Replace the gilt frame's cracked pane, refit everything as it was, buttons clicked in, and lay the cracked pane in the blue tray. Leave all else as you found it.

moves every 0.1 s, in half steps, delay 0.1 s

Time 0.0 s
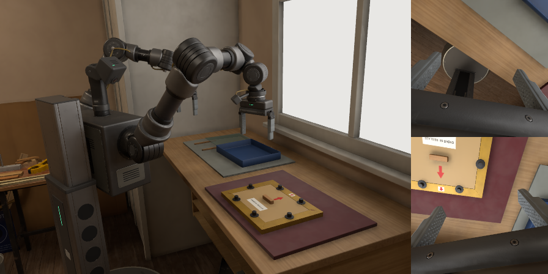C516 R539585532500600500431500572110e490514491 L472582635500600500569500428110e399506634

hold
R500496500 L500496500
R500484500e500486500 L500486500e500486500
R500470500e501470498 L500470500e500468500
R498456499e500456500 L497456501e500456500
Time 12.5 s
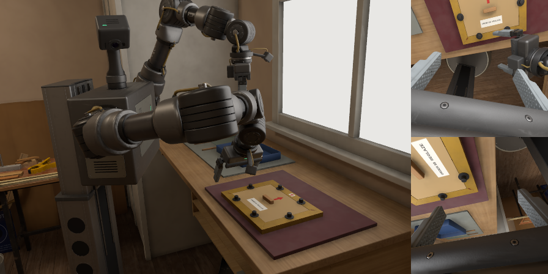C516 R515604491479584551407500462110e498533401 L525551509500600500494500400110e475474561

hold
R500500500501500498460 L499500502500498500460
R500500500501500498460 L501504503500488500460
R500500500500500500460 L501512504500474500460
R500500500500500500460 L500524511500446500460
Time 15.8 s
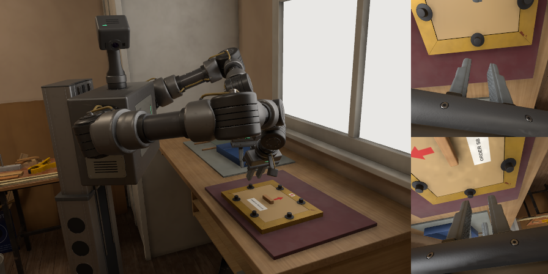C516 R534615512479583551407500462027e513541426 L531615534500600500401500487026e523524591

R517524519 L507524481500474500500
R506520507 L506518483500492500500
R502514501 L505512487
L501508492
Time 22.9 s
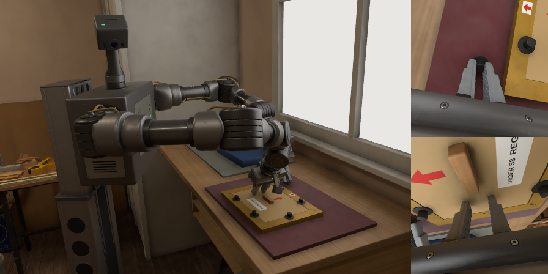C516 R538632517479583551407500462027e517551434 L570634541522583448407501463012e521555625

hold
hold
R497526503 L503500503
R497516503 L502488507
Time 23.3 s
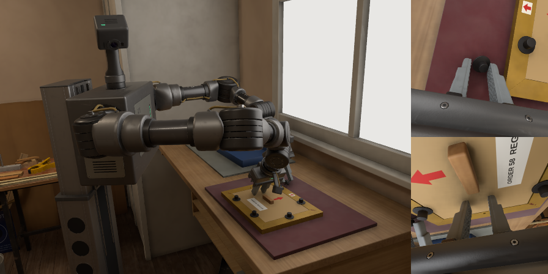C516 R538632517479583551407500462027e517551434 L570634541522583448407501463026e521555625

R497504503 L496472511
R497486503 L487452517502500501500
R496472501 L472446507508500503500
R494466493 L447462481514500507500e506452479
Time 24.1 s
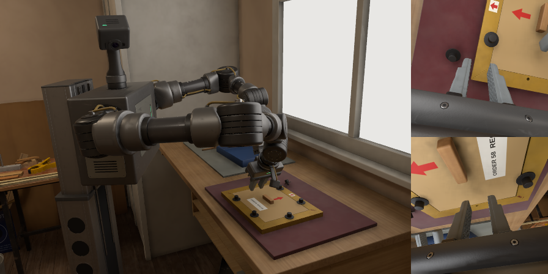C516 R535626515479584550407500462027e515547427 L558623538517589457407500462026e522542619

R455500424 L415502437527500512500
R470500448 L416502437528500510500
R484502475500500500500 L418504440527500512500
R495506492 L420502439526500512500
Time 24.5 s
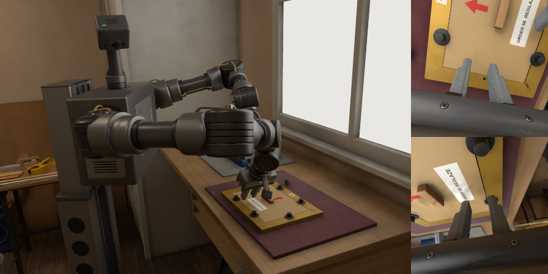C516 R527626498480584551407500462027e508546412 L540623524510596476407500462026e526535595

R498512499 L421500441524500511500
R500518500 L429502449523500508500e480484391
R500522500 L448506462517500506500
R499524502 L473516480509500503500
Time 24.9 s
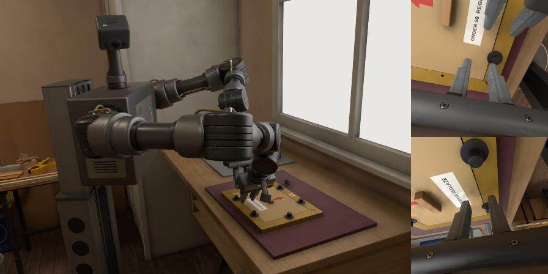C516 R525628496479584551407500462027e507548411 L522624511502600496408500462026e524532570

R501524504 L491528495
R501522504 L499532502
R499522504 L500530500
R499528502 L501526498
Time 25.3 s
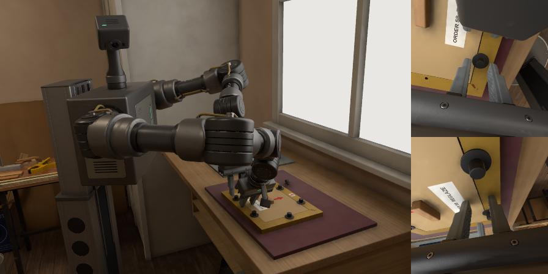C516 R525631497479583551407500462027e508550411 L519627508500600500408500462026e523535564

R501530498 L504520499
R501532496 L504512499
hold
hold
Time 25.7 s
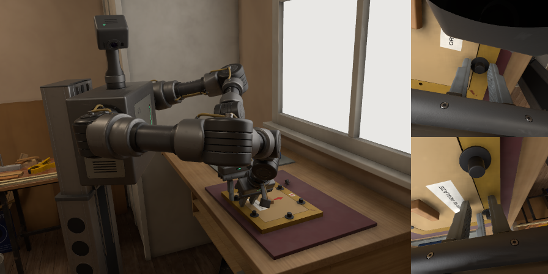C516 R525631497479583552408500462027e508551412 L518632508501600500408501462026e523538563

hold
hold
L505500498
hold
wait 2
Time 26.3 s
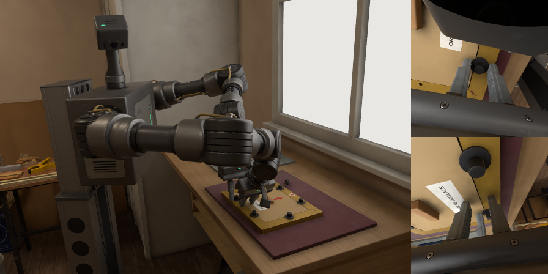C516 R525631497478583552408500462027e508551412 L518632508501600500408501462026e523538563

L504502499499500502474
hold
hold
hold
L504500499
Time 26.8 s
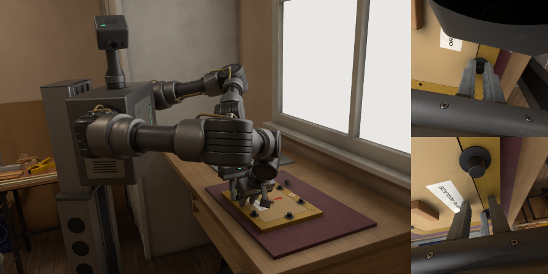C516 R525631497478583552408500462027e508551412 L518632508500600499408500462012e523538564

L504492499
L504484499
L504470499
L504462499
L504470499
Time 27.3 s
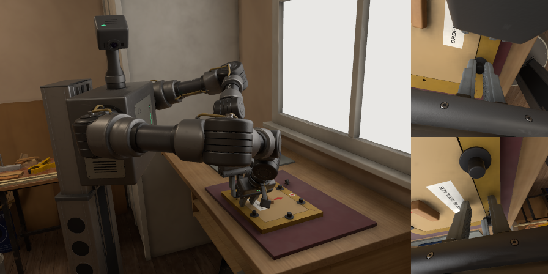C516 R525631497478583552408500462027e508551412 L518627508500600499407500462012e523536564

L511474504500500500500
L524478517494500498500
L541484534489500496500
L562498552481500493500e515500597
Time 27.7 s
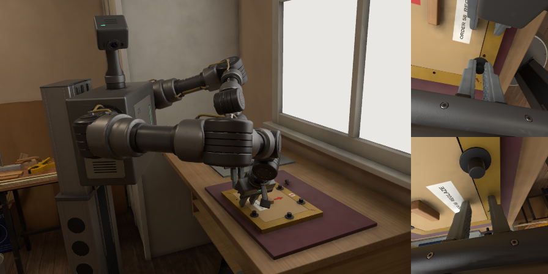C516 R525631497478583552408500462027e508551412 L520622509501600498408500462012e523531568

L574508565476500491500e515512623
Re502506505 L579512569474500490500e510522636
L580512572474500490500e501528637
L581510570474500490500
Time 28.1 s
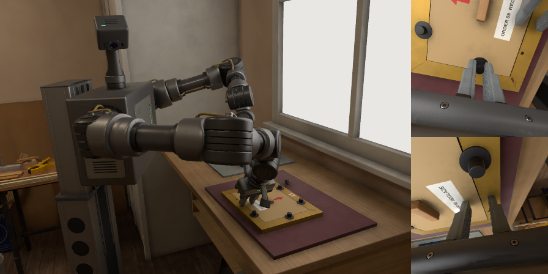C516 R525631497478583552408500462027e508550412 L535623523508598480407500462012e526533591

L581510570474500490500
L581510570476500491500
L581510570476500491500
L579510569474500488500
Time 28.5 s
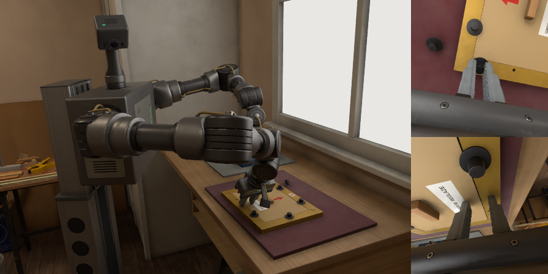C516 R525631497478583552408500462027e508550412 L551624538515592462407500463012e523541617

L572514565476500489500
L558524551481500493500e475534557
L541532534487500495500
L522534515
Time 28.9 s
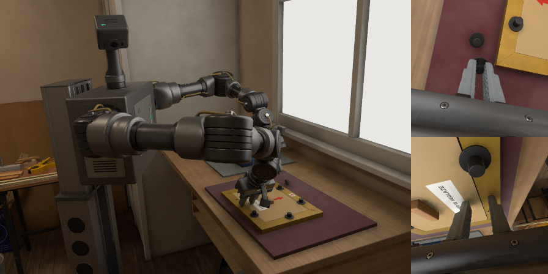C516 R525631498478583552408500462027e508550412 L564627551520583449407500463012e516549634

L508532501
L505528498
L503520497
L503512499
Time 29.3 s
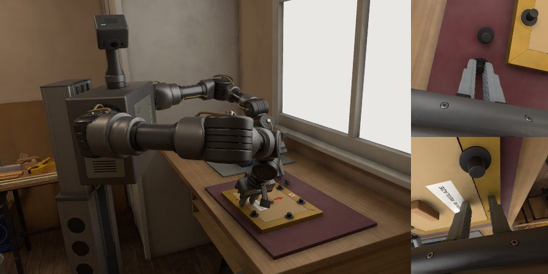C516 R525631497478583552408500462027e508550412 L565633552521582448407500463012e516554635

L503506499
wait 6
L504504499500500500514
hold
hold
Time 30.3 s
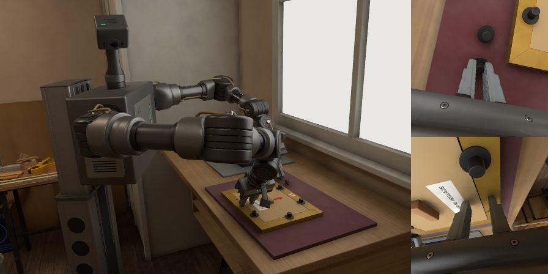C516 R525631497478583552408500462027e508550412 L565634552521582448407500463012e516555635

hold
R501528496 L503500499
R501518496 L501488504
R501504498 L498470510
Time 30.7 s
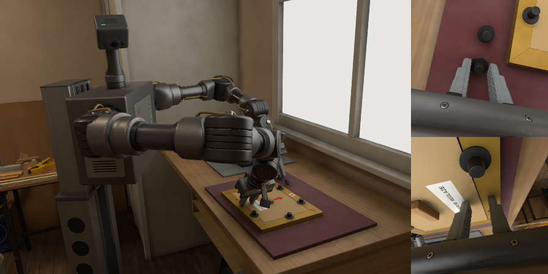C516 R525631497478583552408500462027e508550412 L565634552521582448407500463026e516555635

R500486500 L494450515503500503500
R503472503 L490446503509500505500
R511468504 L488464474521500508500e524444447
R529478508 L488486446530500511500
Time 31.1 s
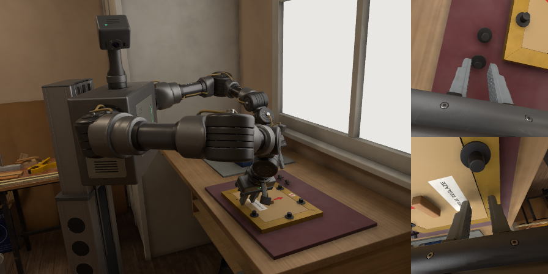C516 R525630497479584551407499462027e508548412 L564626554520583449407500462026e514549637

R559492519 L492500433536500513500
R585498529 L495504428535500515500
R597502538e536496581 L491506431535500515500
R598502540e535492592 L489502432536500513500
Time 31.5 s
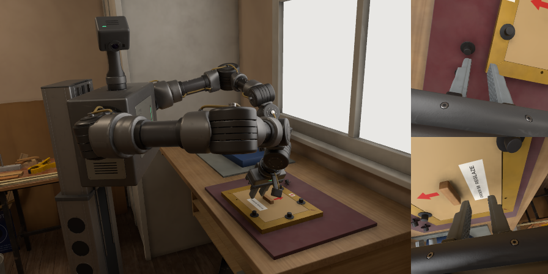C516 R536626501479584551407500462027e511546419 L562623541512595470407500463026e523539613

R599502538e532496599 L489500430536500513500
R588502532e527508595 L491504437532500512500
R566504524 L494508453523500508500
R537510516 L494516475513500505500
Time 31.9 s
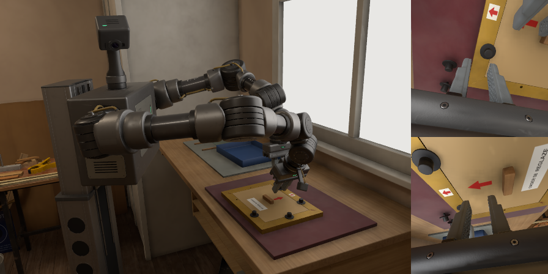C516 R554626508479584551408500462027e518546440 L560624529503600492407500462026e526535580

R516520508 L496524492
R505522504 L498528499
R500524500 L501532503
R500524500 L500530500
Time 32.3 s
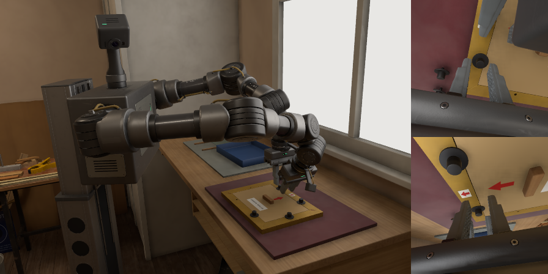C516 R561629511479584551407500462027e519549447 L559628524500600500407500462026e525538571

R499524502 L500518500
R499520504 L500508500
R496526505
R496530505
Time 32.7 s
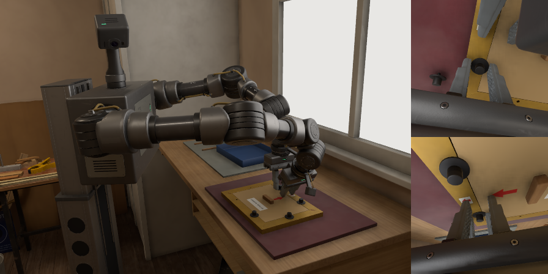C516 R561631511480584551407501462027e519551447 L559632524500600500407500462026e526541571

hold
hold
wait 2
L505502504
hold
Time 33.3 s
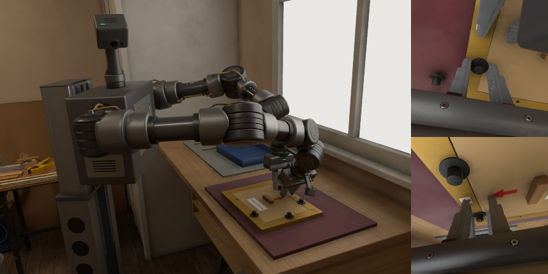C516 R561631511481583552407502463027e519551446 L559632524500600500407500462026e526541571

hold
hold
L504504501500500500474
hold
hold
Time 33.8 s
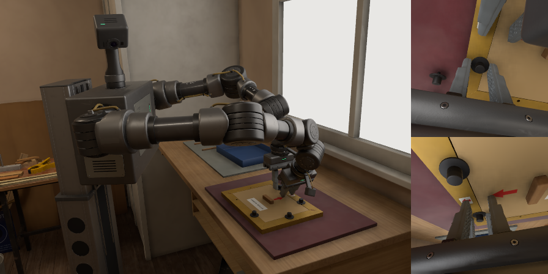C516 R561631511481583552407502463027e519551446 L559632525500600500407500462026e526541572

hold
L506500500
L506494500
L506484500
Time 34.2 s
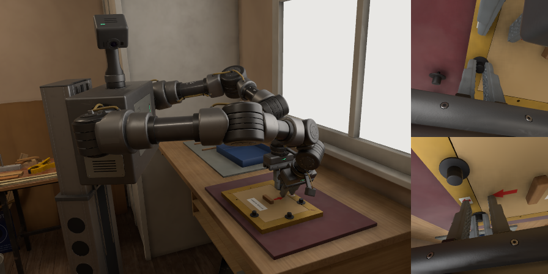C516 R561631511481583552407502463027e519551446 L559632525500600500407500462012e526541572

L506472500
L504470501
L504468501
L508472503496500501500
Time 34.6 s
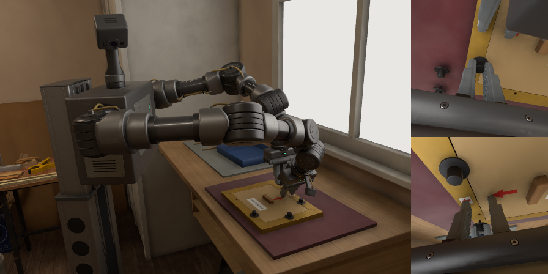C516 R561631511481583552407502463027e519551446 L559626525501600500407501462012e525537572

L516482504488500498500
L525494507479500492500
L534506512470500489500
L538512514464500487500
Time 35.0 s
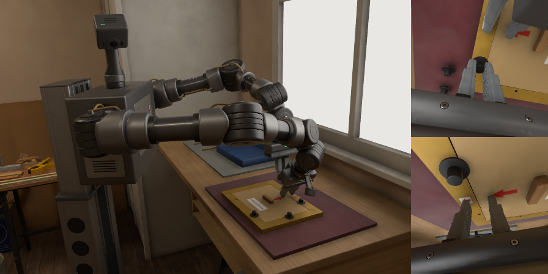C516 R561631511481583552407502463027e519551446 L562622525505599490407501462012e526535579

L539514514462500486500e502530605
L540514513462500486500
L538514514462500486500
L536518513464500487500
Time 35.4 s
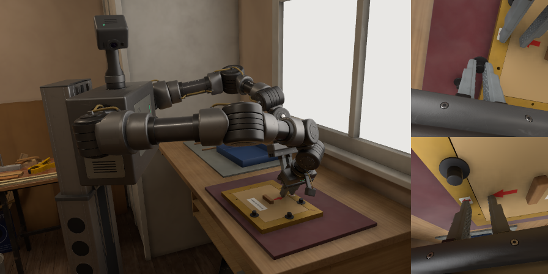C516 R561631511481583552407502462027e519551446 L568624528513594468407500462012e527541600

L532526512470500489500
L524534509479500492500
L514536503
L506536500496500499500
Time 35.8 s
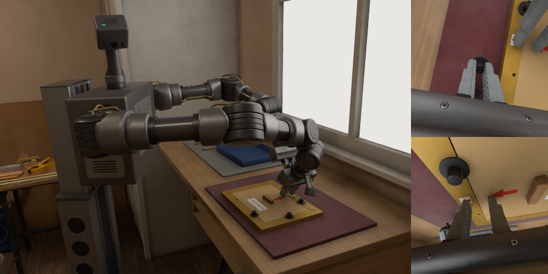C516 R561631511481583552407502463026e519551446 L574629530521583448407500463012e525552614

L504530499
L504524501
hold
hold
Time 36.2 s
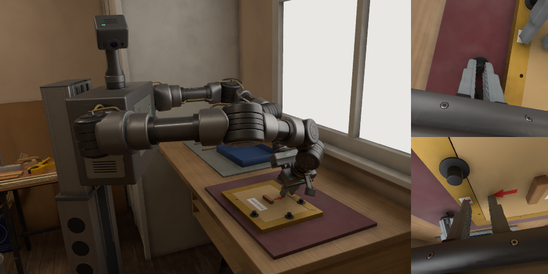C516 R561631511481583552407502463026e519551446 L574634530521582448407500462012e525556614

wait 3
L504504499
hold
hold
L504506501499500502514
hold
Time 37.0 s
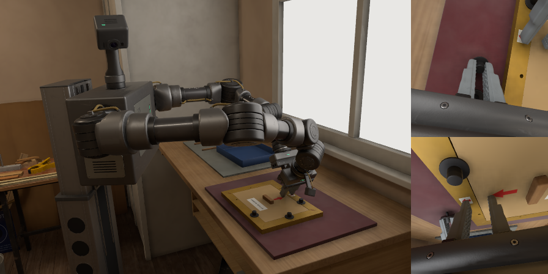C516 R561631511481583552407502463026e519551446 L574634530521582448407500462012e525557614

hold
hold
L504502501
R496520505 L502492505
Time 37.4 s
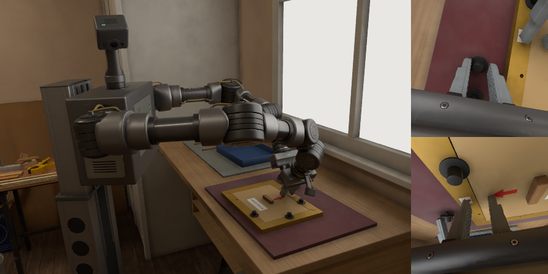C516 R561631511481583552407502463026e519551446 L574634530521582447407500462026e525557614

R496506505 L501478509
R497482503 L494460511e494462515
R496454499496500501500 L485444507e493456519
R493448474489500496500 L470452476e499468496
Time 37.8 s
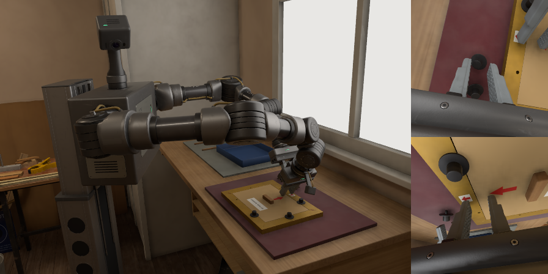C516 R562629512480584551407500462027e519550446 L573628532521582447407499462026e524553616

R487466448477500492500 L461476439503500499500
R486488427470500489500 L455496409
R490496417466500488500e486444480 L455502401502500501500
R487502414464500487500 L454506400
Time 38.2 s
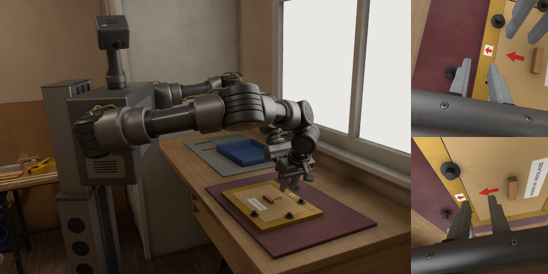C516 R559623500486592536407501463027e517540442 L565623519521583448407500462026e525549611

R484500415462498486500 L451504401e513502413
R484500415464500487500 L450504403502500501500e508498414
R485500418464500487500 L455502402e504498408
R490506435472500490500 L464506419e501506428
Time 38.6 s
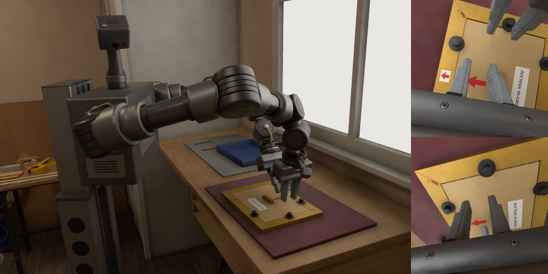C516 R557623485494599514407500462027e514530438 L557624500521583449407500462026e528549594

R494512459483500494500 L474508444e499506451
R498522482491500497500 L485516471
R499530497 L495528492
R499534502 L500534500
